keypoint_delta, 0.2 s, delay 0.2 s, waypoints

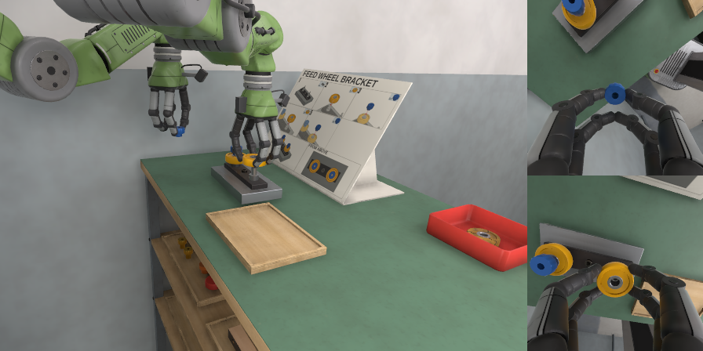R -9 232 777, 0 100 -1, 67 -1 -74, 36, tips 19 -26 146, 18 26 146, -18 26 146, -18 -26 146. L -209 188 839, 0 100 0, -23 0 -97, 22, tips 18 19 146, 18 -19 147, -18 -6 142, -18 6 142. Base. Camera 323, 2 33 94, 100 -5 0

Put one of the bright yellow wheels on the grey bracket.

R500506499510499490489500512t499511497i500486496m500486496r500516495 L499499499505501516497501485t500482493i504523491m500509496r500492496 B500500500
